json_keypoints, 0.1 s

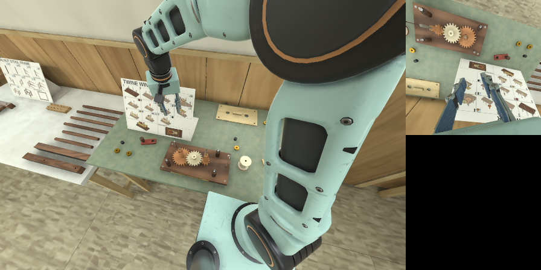R 358 400 276, 15 10 -98, -52 86 0, 44. Base. Camera -11 155 692, 55 16 -82, 27 -96 0
{"arm": {"points": [339.7, 388.9, 394.4, 374.5, 373.1, 276.3, 341.6, 427.7, 276.5]}, "base": [0.0, 0.0, 0.000]}

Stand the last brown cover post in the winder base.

{"arm": {"points": [381.4, 387.6, 424.0, 419.9, 376.8, 306.4, 380.6, 427.1, 306.3]}}
